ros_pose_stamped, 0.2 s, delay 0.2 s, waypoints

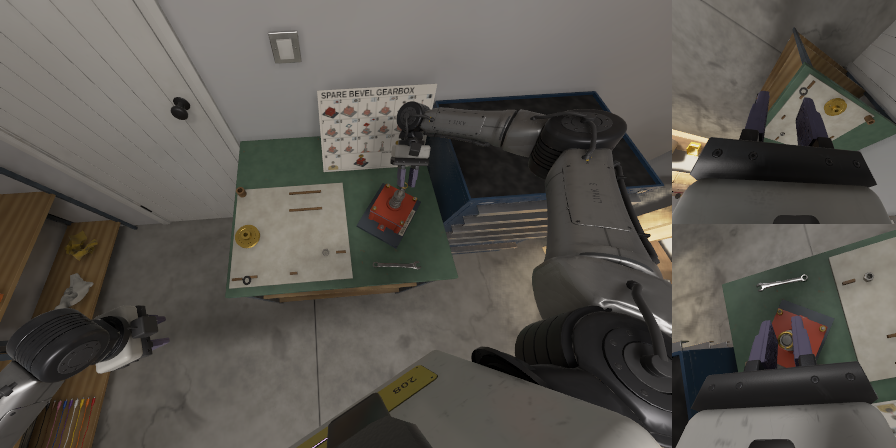R 430 -382 1059, -65 37 -66, 49 87 1, 21. L 360 330 1098, 0 0 -100, 100 -4 0, 36. Base. Head -28 68. Camera 210 -27 1627, 33 -18 -93, -47 -88 0
right_pose: {position: {x: 0.4301, y: -0.3818, z: 1.0592}, orientation: {x: -0.232, y: -0.882, z: -0.108, w: 0.396}}
right_gripper: {position: 0.0209}
left_pose: {position: {x: 0.3600, y: 0.3302, z: 1.0983}, orientation: {x: 0.723, y: 0.691, z: -0.001, w: 0.000}}
left_gripper: {position: 0.0359}
base: {forward: 0.0000, left: 0.0000, turn_left: 0.000}
head: {pan: -0.495, tilt: 1.188}

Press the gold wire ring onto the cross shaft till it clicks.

right_pose: {position: {x: 0.4292, y: -0.3817, z: 1.0464}, orientation: {x: -0.231, y: -0.879, z: -0.109, w: 0.402}}
right_gripper: {position: 0.0130}
left_pose: {position: {x: 0.3602, y: 0.3299, z: 1.0979}, orientation: {x: 0.724, y: 0.690, z: -0.003, w: -0.001}}
head: {pan: -0.492, tilt: 1.188}
